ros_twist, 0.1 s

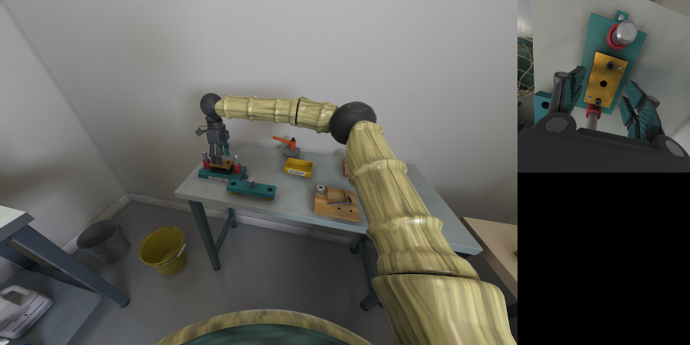R 819 96 950, 0 0 -100, 94 -33 0, 68. Camera 136 -10 1384, 78 -8 -62, -10 -99 0

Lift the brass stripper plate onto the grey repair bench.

twist: {linear: {x: 0.005, y: 0.004, z: -0.050}, angular: {x: 0.00, y: 0.00, z: 0.00}}
gripper: {position: 0.068}
